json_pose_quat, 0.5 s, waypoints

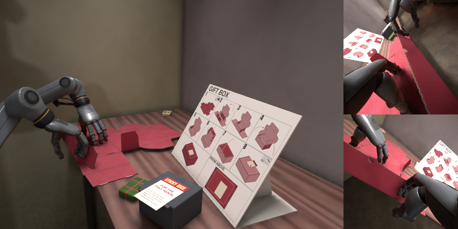R 462 -27 53, 2 0 -100, 100 -6 2, 35, tips 17 18 124, 25 66 123, 6 73 124, -15 76 121. L 569 155 23, 11 5 -99, -24 97 2, 96, tips 17 13 122, 29 -106 123, 6 -108 124, -18 -107 121. Base. Camera 365 -855 429, 48 82 -29, 86 -50 2
{"right": {"position": [0.462, -0.027, 0.053], "rotation": [0.005, 0.729, 0.685, 0.007], "gripper": 0.035, "thumb": [0.017, 0.018, 0.124], "index": [0.025, 0.066, 0.123], "middle": [0.006, 0.073, 0.124], "ring": [-0.015, 0.076, 0.121]}, "left": {"position": [0.569, 0.155, 0.023], "rotation": [0.060, -0.118, 0.991, 0.016], "gripper": 0.096, "thumb": [0.017, 0.013, 0.122], "index": [0.029, -0.106, 0.123], "middle": [0.006, -0.108, 0.124], "ring": [-0.018, -0.107, 0.121]}, "base": [0.000, 0.000, 0.000]}

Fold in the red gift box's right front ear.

{"right": {"position": [0.468, -0.007, 0.049], "rotation": [-0.001, 0.581, 0.814, -0.003], "gripper": 0.049, "index": [0.027, 0.088, 0.125], "middle": [0.006, 0.079, 0.125], "ring": [-0.016, 0.076, 0.121]}, "left": {"position": [0.566, 0.155, 0.003], "rotation": [0.038, -0.105, 0.993, 0.044], "index": [0.029, -0.106, 0.124], "middle": [0.006, -0.110, 0.127]}, "base": [0.000, 0.000, 0.005]}
